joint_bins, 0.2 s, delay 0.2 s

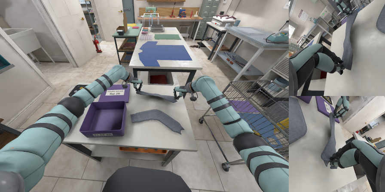R joints 46 33 -20 84 86 -86 1, 577 -154 67, 4 5 -100, 60 79 6, 0, tips 12 31 105, 20 39 104, 2 39 106. L joints 64 33 -42 61 100 -71 -14, 629 102 70, 3 -5 -100, -50 86 -6, 0, tips 13 -29 105, 18 -41 105, 4 -39 106. Torso joints 275. Base. Head 6 41. Camera 127 8 542, 68 7 -73, 10 -100 -1

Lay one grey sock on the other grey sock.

117 143 130 162 136 122 149 0 128 128 128 128 128 128 128 128 128 121 144 125 171 121 125 162 0 128 128 128 128 128 128 128 128 128 128 128 128 128 128 128
